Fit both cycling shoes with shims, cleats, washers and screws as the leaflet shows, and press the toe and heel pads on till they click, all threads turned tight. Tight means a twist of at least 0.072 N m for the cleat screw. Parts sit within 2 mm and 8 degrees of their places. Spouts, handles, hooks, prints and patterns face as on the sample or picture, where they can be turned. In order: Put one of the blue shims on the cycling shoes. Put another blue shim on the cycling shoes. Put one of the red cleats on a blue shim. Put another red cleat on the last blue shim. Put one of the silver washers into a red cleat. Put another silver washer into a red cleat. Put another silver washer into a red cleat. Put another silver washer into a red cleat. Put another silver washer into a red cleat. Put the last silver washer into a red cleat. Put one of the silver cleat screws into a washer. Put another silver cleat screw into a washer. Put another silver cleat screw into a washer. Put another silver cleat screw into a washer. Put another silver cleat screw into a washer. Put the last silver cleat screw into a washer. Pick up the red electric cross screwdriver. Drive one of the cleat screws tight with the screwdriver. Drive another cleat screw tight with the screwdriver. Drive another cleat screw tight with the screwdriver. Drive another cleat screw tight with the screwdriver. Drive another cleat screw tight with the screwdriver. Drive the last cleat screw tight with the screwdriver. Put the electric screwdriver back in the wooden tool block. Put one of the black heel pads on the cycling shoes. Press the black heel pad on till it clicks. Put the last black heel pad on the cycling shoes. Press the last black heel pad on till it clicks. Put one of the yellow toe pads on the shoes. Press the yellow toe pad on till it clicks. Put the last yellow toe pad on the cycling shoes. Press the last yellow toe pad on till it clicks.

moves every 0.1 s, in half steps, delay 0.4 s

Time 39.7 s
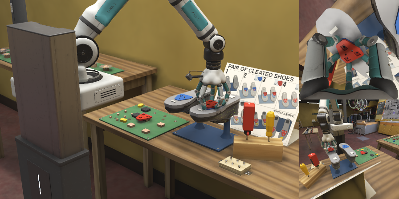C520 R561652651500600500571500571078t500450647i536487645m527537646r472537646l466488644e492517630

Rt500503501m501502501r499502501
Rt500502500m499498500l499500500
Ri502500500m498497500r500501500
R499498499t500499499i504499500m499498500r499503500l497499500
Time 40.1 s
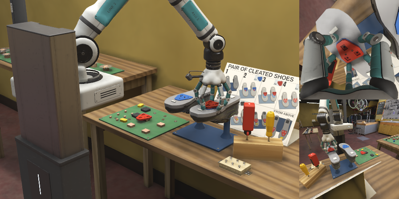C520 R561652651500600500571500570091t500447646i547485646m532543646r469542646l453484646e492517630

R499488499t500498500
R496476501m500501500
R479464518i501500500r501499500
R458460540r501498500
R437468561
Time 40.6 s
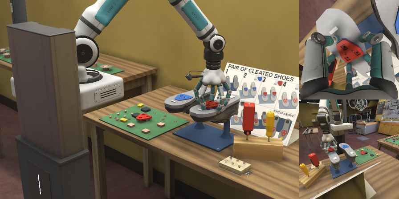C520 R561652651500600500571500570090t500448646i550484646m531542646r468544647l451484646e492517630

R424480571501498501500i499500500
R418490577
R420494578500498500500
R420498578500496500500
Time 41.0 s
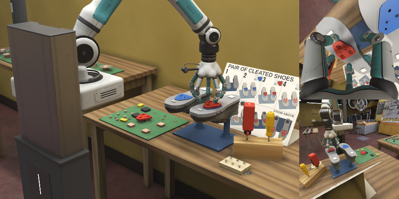C520 R554644659500600500571500570091t500447647i551484646m531543646r468544647l450483646e484512632

R418500577
R421504577501498501500
R421510577501498501500
R422518575501496501500
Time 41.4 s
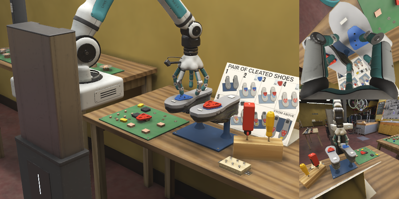C520 R539643674500600499570500572091t500447647i550484646m531543646r469544647l450483646e477509636

R422526572
R424536571503498500500
R428544570503498500500
R434556564501496501500
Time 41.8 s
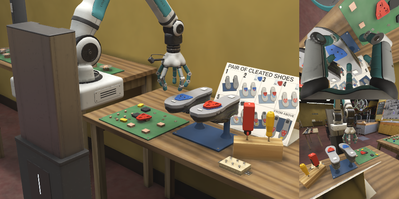C520 R522645691500600499568500573091t500447647i550484646m531543646r469543647l450483646e471508642

R439568558
R445578552501498501500
R449584548
R453588541503498500500
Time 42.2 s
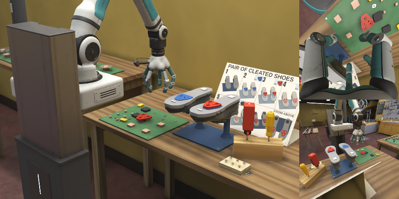C520 R506654707501600500567500574091t500447647i550484646m531543646r469543647l450483646e467511652

R461586534
R473572524
R484556513
R493534504
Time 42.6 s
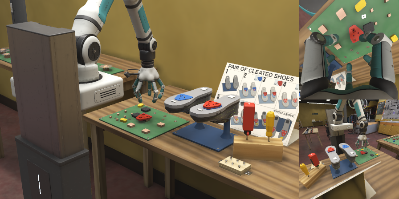C520 R494671718500600500566500575091t500447647i550484646m531543646r469543647l450483646e468521667

R499516499500498500500
hold
hold
hold
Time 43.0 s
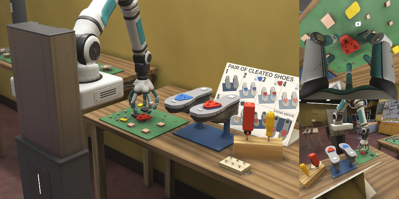C520 R489686723500600500565500576091t500447647i550484646m531543646r469543647l450483646e468533678

R500498497
hold
R501498496
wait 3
R501508499
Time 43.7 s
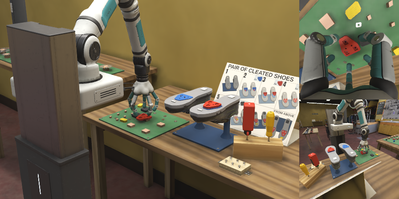C520 R489687723500600500565500576091t500447647i550484646m531543646r469543647l450483646e469534679

R503520497
R503530497
R501534496
R500528497
R500518497
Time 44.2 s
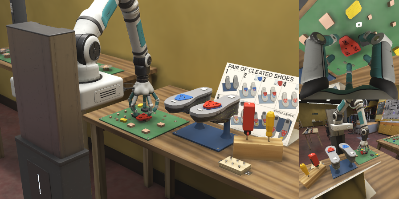C520 R489689723500600500565500576091t500447647i550484646m531543646r469543647l450483646e469536680

R499508499
hold
R500498497
Rt500502500i498500500m499499500r501498500l501501500
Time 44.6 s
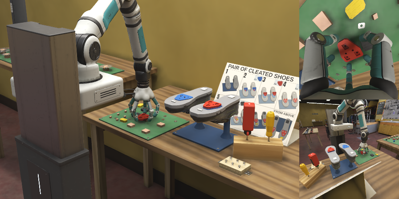C520 R490695723500600500565500576091t500447647i550484646m531543646r469543647l450483646e471540683

Rt500505500i495501500m497496500r503496500l505502500
Rt500509500i492503500m495493500r505493500l508503500
Rt500511500i490503500m494491500r506491500l510503500
Rt500505500i495502500m497496500r503496500l504501500
Rt500499500i495502500m501500500r503496500l504501500
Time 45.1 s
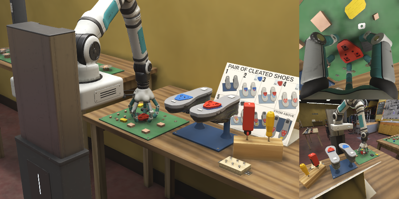C520 R490696723500600500565500576089t500448647i550484646m531543646r469543647l450484646e471541683

Rt500504499i498501500m498497499r502497499
Rt500509498i493502498m495492498r505493498l507502498
Rt500513497i489504497m491487497r507490497l511504497
Rt500514496i489504496m491486496r508489496l512504496
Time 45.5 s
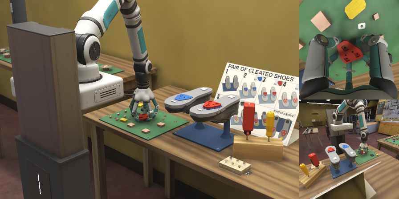C520 R490696723500600500565500576076t500454647i541487647m527539647r474536647l459486646e471541683

Rm492487496
Rt500513497i496501499l504501499
Rr506490497
hold
hold
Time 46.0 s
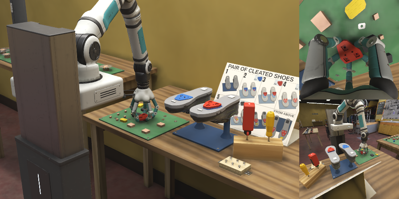C520 R490696723500600500565500576072t500455647i532490644m526537646r476534646l467489644e471541683

R500486497
R501470496
R507442490m494487497r505490497
R517420483500502500500
R528406469
R537402460500502500500
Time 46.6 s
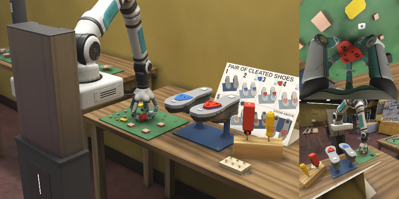C520 R490694723500600500565500576072t500455647i532490644m526537646r476534646l467489644e470539682

R545404455500504500500
R548408452
R549412448499504501500
R552416445
